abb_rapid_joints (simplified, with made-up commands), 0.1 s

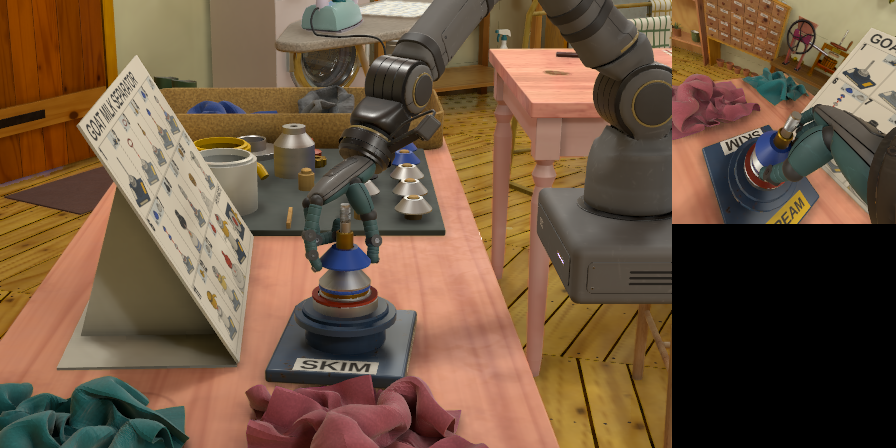R joints -9 34 36 95 -25 16 39, 470 384 930, -16 37 -92, 92 39 0, 36, tips 13 5 104, 13 72 105, 5 37 61. Torso joints 510. Base. Camera 466 1541 1343, 1 -95 -31, -100 -1 0
MoveAbsJ [-9.3,34.0,35.6,94.7,-25.0,15.7,39.5], v10, fine, tool0;
g_MoveTo 36.1;
Set_thumb [12.5,5.4,104.5];
Set_index [12.6,71.5,105.2];
Set_middle [5.1,36.6,61.3];
Set_torso [510.2];
Set_base [0.0,0.0,0.0];

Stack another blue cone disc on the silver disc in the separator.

MoveAbsJ [-11.2,35.4,33.0,95.4,-26.0,12.9,40.5], v150, fine, tool0;
g_MoveTo 34.4;
Set_thumb [12.7,6.5,104.5];
Set_index [12.6,70.2,105.3];
Set_middle [5.1,36.6,61.1];
Set_base [-0.1,0.0,0.0];
